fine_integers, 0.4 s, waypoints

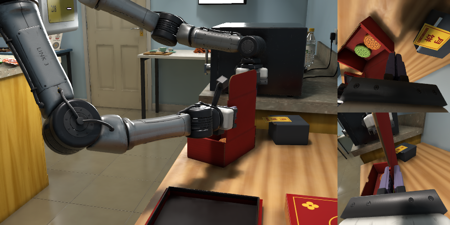R 560 10 161, 55 83 -8, 84 -55 1, 7. L 646 198 158, 2 -10 -99, 99 12 0, 2. Base. Camera 454 -1043 453, -7 96 -27, 100 7 0
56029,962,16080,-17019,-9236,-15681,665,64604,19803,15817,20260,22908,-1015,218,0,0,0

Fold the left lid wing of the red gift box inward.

56031,976,16027,-17142,-9066,-15680,429,62863,19344,15807,16266,25816,-828,35,16,39,1
